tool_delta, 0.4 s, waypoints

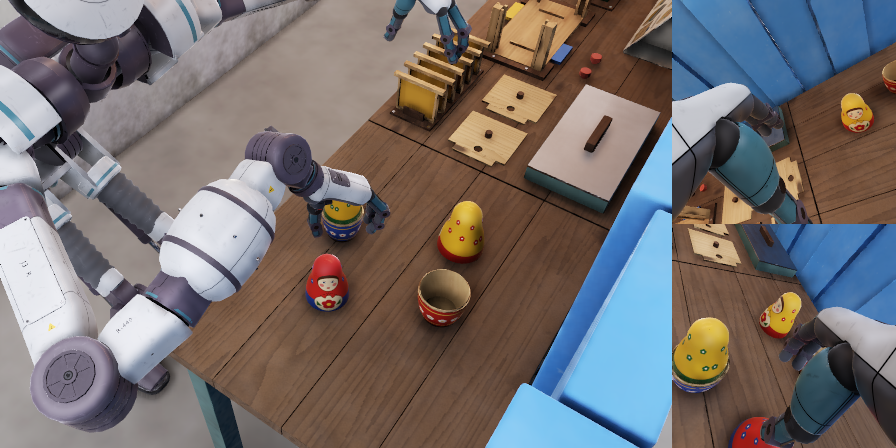R 19 972 813, 0 100 0, 98 0 20, 81, tips 21 7 153, 34 109 154, 9 109 154. L 178 794 1145, 0 100 0, -88 0 48, 119, tips 21 13 152, 30 -130 154, 6 -130 154. Camera 1135, 0 77 64, 100 0 0

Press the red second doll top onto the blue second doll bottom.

R464461513500501500501t500500499i500500500m500500500 L500501500500500500500
